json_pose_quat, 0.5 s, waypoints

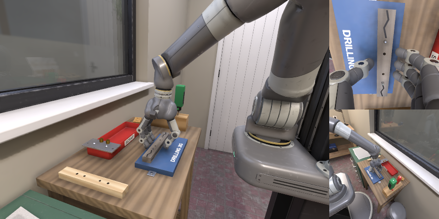R 435 72 895, 6 0 -100, 100 0 6, 44, tips 0 -35 176, 30 32 178, 0 33 178, -30 33 178. Camera 242 616 1200, 29 -91 -29, -95 -32 5
{"arm": {"position": [0.435, 0.072, 0.895], "rotation": [0.022, 0.706, 0.708, 0.023], "gripper": 0.044, "thumb": [0.000, -0.035, 0.176], "index": [0.030, 0.032, 0.178], "middle": [0.000, 0.033, 0.178], "ring": [-0.030, 0.033, 0.178]}}

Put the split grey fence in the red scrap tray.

{"arm": {"position": [0.435, 0.072, 0.894], "rotation": [0.022, 0.706, 0.708, 0.022], "gripper": 0.026, "thumb": [0.000, -0.024, 0.176], "index": [0.030, 0.020, 0.179], "middle": [0.000, 0.020, 0.179], "ring": [-0.030, 0.020, 0.179]}}
